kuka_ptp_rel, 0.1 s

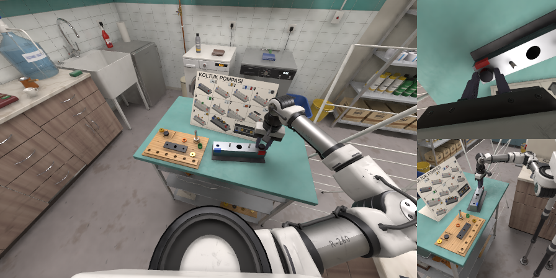R joints 83 90 -87 107 -89 93 -141, 659 -239 955, 0 0 -100, 26 96 0, 34. Torso joints 675. Camera 248 2 1464, 66 1 -75, 2 -100 0

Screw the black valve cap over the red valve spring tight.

GRIP(0.0)
